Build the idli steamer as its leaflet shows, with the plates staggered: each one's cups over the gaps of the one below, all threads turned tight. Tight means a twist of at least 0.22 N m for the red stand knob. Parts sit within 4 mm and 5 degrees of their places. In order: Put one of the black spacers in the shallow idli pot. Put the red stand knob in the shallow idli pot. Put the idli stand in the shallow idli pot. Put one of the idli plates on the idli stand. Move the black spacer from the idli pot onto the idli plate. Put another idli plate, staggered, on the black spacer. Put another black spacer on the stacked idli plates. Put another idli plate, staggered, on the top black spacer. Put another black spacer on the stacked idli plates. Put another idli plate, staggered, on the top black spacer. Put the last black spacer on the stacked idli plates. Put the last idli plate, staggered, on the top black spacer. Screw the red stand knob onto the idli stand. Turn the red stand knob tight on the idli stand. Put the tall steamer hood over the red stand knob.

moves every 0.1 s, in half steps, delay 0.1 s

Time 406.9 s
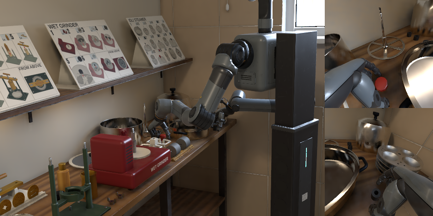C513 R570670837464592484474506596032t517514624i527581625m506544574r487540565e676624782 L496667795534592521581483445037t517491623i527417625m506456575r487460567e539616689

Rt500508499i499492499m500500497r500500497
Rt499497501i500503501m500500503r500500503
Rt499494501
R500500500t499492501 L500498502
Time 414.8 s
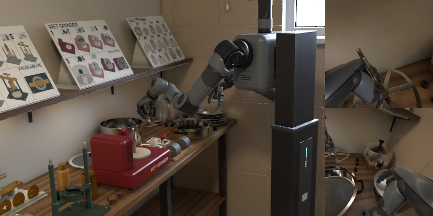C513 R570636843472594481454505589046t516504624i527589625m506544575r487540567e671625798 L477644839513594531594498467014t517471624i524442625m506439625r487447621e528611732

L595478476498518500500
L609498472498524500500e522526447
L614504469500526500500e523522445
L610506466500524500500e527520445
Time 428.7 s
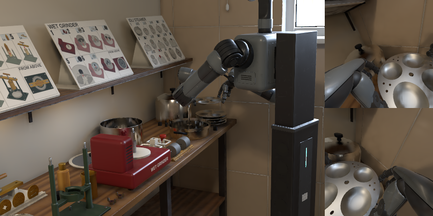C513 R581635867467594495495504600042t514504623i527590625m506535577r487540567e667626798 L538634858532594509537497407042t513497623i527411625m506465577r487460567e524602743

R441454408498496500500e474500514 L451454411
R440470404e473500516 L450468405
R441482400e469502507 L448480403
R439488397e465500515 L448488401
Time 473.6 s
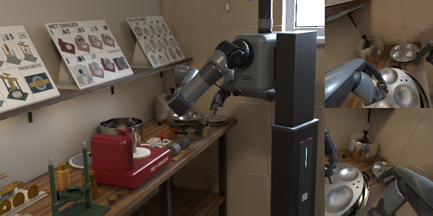C513 R566641821467594497502504600043t517503624i527589625m506535576r487540567e666620819 L531632818523597498525492403008t517471623i525436625m506456568r487459560e518604707

L500548500
L500532500
L502516500
hold
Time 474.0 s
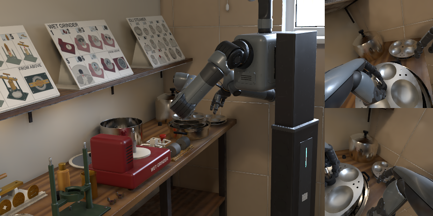C513 R566641821467594497502504600043t517503624i527589625m506535576r487540567e666620819 L531641818523597498525492403008t517471623i525436625m506456568r487459560e521607706

L500502498
hold
L500500500
Re502506484
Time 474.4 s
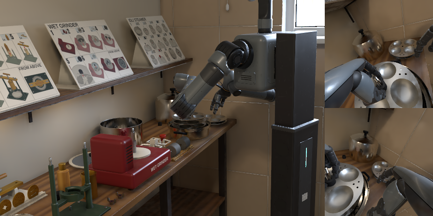C513 R566641821467594497502504600043t517503624i527589625m506535576r487540567e666620819 L531642817523597498525492403008t517471623i525436625m506456568r487459560e521607705

Re505518454
Re504524432
Re504524424
Re502520423
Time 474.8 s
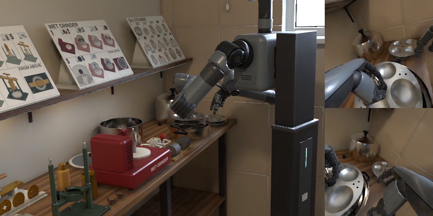C513 R566641821467594496502504600043t517503624i527589625m506535576r487540567e667623810 L531642818523597498525492403008t517471623i525436625m506456568r487459560e521607705

Re500510449
R502502502
hold
hold
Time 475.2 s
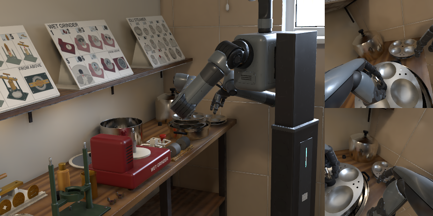C513 R566641821467594497502504600043t517503624i527589625m506535576r487540567e667626800 L531642818523597498525492403008t517471623i525436625m506456568r487459560e521607705

hold
R506502511 Lt501497500i500504499
R512508526 Lt500499500i500501500
R524518552 L500498500t500501500i500499500
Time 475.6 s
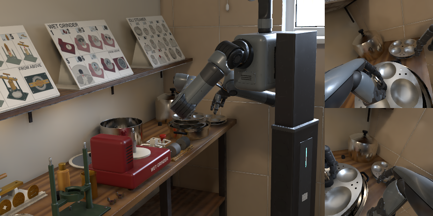C513 R567641823467594497502504600043t517503624i527589625m506535576r487540567e668625800 L531642817523597498525492403009t517471623i525436625m506456568r487459560e521607705

R535524576 L498496500t500501500i500499500
R545528592e555478527 L494490499t500502500i500498500
R548532598e554474529 L488480498t500503500i500497500
R549532603e551474526 L478460501t500506500i500494500m500500501r500500501
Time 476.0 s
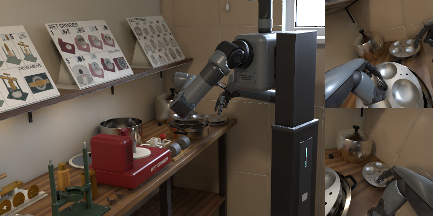C513 R575647841467594496502505600043t517503624i527589625m506535576r487540567e677622804 L530640817523597498525492403011t516473624i525434625m506456568r487459560e521606705

R549532605e543474525 L468444511t500511500i501489500m500500504r500501503
R549534605e537474524 L471440542500496498500t500515500i501486500m500500505r500501505
R549534603e531474523 L482448574503494496500t501518500i502483500m500500505
R546530598e523478524 L505470598503496494500i501487500r500500503
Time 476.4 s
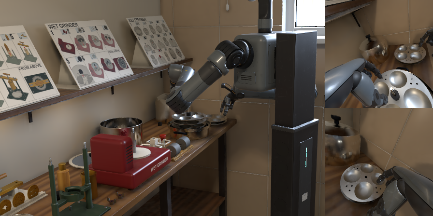C513 R586655863467594496502505600043t517503624i527589625m506535576r487540567e687616810 L524628823524597499526493404030t516485624i526421625m506456572r487460564e516603710

R540526585502500500500e515482523 L524496609503496494500m500500502r500500502
R529520561 L534514608505494497500t500503500
R519512535 L538526605505494497500
R508504515 L540544597505494497500
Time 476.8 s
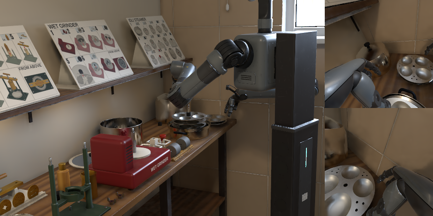C513 R594661880467594496502505600043t517503624i527589625m506535576r487540567e690612814 L530628847528596502529493405046t517496624i527411625m506456574r487460566e518602732

L539560587507494497500
L537578575507494497500
L533590562505496497500
L529592545505496497500
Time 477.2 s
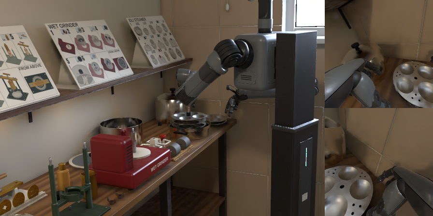C513 R594661881467594497502504600043t517503624i527589625m506535576r487540567e690612815 L538642865531595505533494406046t517496624i527411625m506456575r487460566e527602748

L526586530505496497500
L518564517504496499500
L509540509
L503518505
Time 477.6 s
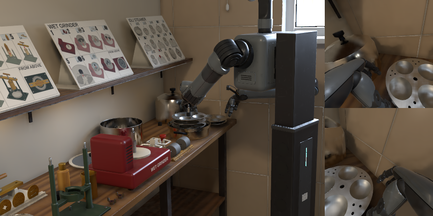C513 R594661881467594497502504600043t517503624i527589625m506535576r487540567e690612815 L542658872533594508535495406046t517496624i527411625m506456575r487460566e536604755

L502506500
hold
hold
Lm500503499
L500500500
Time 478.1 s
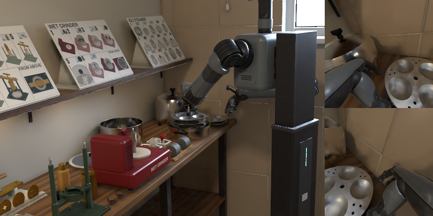C513 R594661881467594497502504600043t517503624i527589625m506535576r487540567e690612815 L543659872533594508535496406046t517496624i527411625m506456575r487460566e538605755

hold
Lm500503499
hold
Lm500503499
Lm500502500
hold
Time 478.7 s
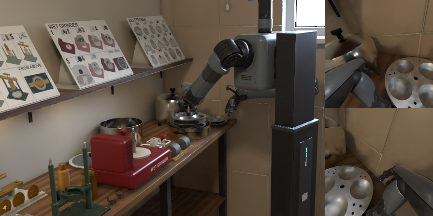C513 R594661881467594497502504600043t517503624i527589625m506535576r487540567e690612815 L543659872533594508535496407043t517496624i527411625m506462573r487460566e538605755

Lm500501501
Lm500501501
Lm500501501
Lm500501501
L500502500m500501501
R500508498 L502510498m500501501
R501518496 L505518497m500501501
R499524494 L505526497m500501501
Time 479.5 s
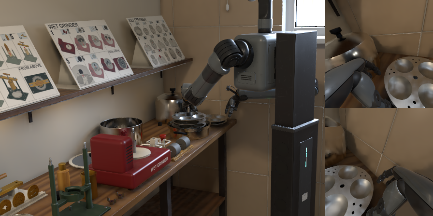C513 R594662880467594497502504600043t517503624i527589625m506535576r487540567e690612814 L543661872533594508535496406042t517496624i527411625m506465575r487460566e538605755

R497526495 L506528499
R494522497 L508522501
R490512498 L512514504
R486506500 L514506504
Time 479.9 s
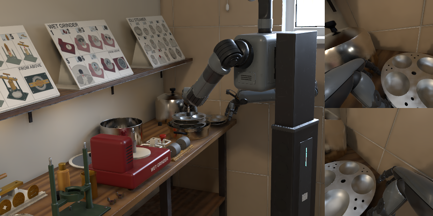C513 R594667880467594497502504600043t517503624i527589625m506535576r487540567e689614813 L544666872533594508535496406042t517496624i527411625m506465576r487460566e540606756

R484502498 L516502502
R486500498 L514500502
R490498498 L512498504
R492496497 L510496503
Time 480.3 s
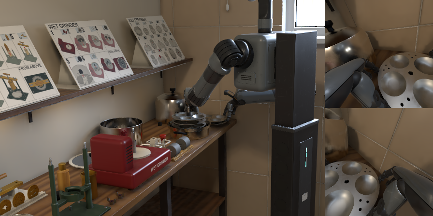C513 R591667880467594497502504600043t515503624i527590625m506535576r487540567e687615813 L546666872533594508536496407042t515496624i527410625m506465576r487460566e541606756

R494492497 L510494503t502501500e494496499
R494484497 L508486501
R494480497i500498500 L508478501i500501500
R494484497 L508484501t503500500
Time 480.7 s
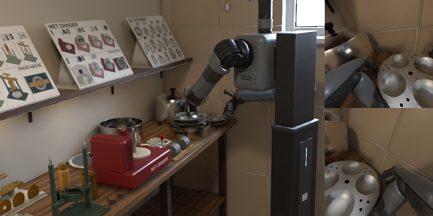C513 R591665880467594497502504600043t515503624i527590625m506535576r487540567e687615814 L547665873533594508536496407042t514497623i527410625m506465576r487460566e540605756

hold
hold
hold
R491488495 L505488497
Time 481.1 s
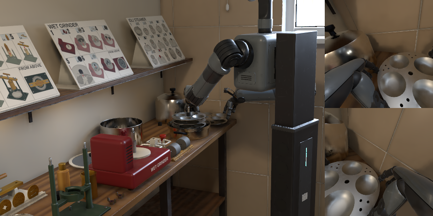C513 R591664880467594497502504600043t515503624i527590625m506535576r487540567e687615814 L547663873533594508536496407042t514497623i527410625m506465576r487460566e540605756

R488476488e499496508 L502476490
R481458477500498500500 L495460481500498498500
R476440470 L490442472e463498466
R472420461 L485422463e452494458
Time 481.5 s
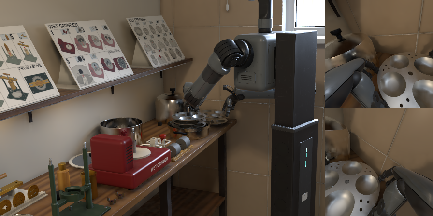C513 R589658877468595497502504600043t514503624i527590625m506535576r487540567e687614815 L545657869533594509537496407042t514497623i527410625m506465576r487460566e537606753

R467408452500496500500 L481410455500498500500
R464406446 L476406448
R460410441500496502500e464506521 L472408443500498498500
R454422432498496502500 L468420432500498498500
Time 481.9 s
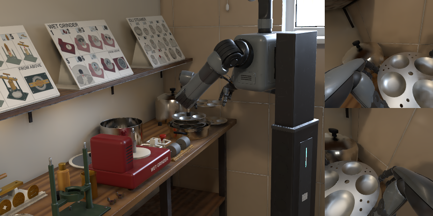C513 R583639867467594497501504600043t514503624i527590625m506535576r487540567e684615817 L539638859532594509538496408042t514497623i527410625m506465576r487460566e527605743

R449436421498496500500 L462436421
R443454412500496500500 L455456412498498500500
R439470408500496500500e430516505 L452472406
R438482403498494500500e429516501 L450484403500498498500
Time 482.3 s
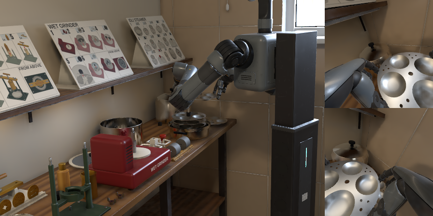C513 R572627850467594496499504600043t514503624i527590625m506535576r487540567e672618819 L529627841532594510540496408043t514497623i527410625m506465576r487460566e520604728

R438488403e424516492 L450490403500498498500
R440490406e423514486 L452492406
R443494410498496500500e428510483 L453494412498498500500
R455504426e446508484 L463504427
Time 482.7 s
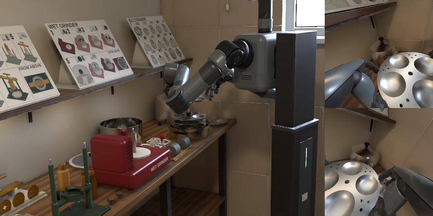C513 R560624830468595495496504600043t514503624i527590625m506535576r487540567e657621818 L517624821532594511541497409043t514497623i527410625m506465576r487460566e517602708

R466516446 L476514448
R480522471 L490520472
R492522489 L500522490
R497512495500498502500
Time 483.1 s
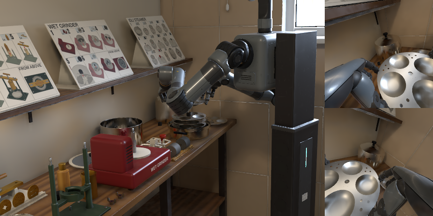C513 R554628821468595495495504600043t514503624i527590625m506535576r487540567e649622815 L511628811532594511542496409043t514497623i527410625m506465576r487460566e517600696

R496504497 L506504501
hold
hold
R498504500498500500500 L506506503498500500500
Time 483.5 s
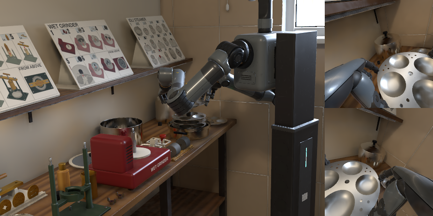C513 R554629821468595495495504600043t514503624i527590625m506535576r487540567e650623815 L511629811532594511542496409043t514497623i527410625m506465576r487460566e518601695

R498510500496500499500 L508510503
R498514500 L508514503498500500500
R496516497 L506516501
R496520497 L506518501
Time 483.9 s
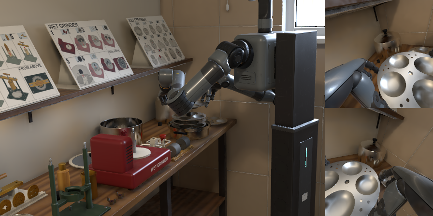C513 R554631821468595493495506600043t514503624i527590625m506535576r487540567e651623814 L511631811532594509542494410043t514497623i527410625m506465576r487460566e518601696

R498526498 L508526501
R498534498 L508534501
R496538497 L506540501
R496532497 L506534501
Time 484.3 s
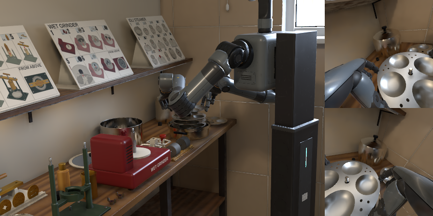C513 R554638821468595493495505600043t514503624i527590625m506535576r487540567e654623813 L511638811532594509542494410043t514497623i527410625m506465576r487460566e519603695

R498522498e509500505 L506522501
R504510499 L500510500
R510502502 L492504499
R517500507 L482500497
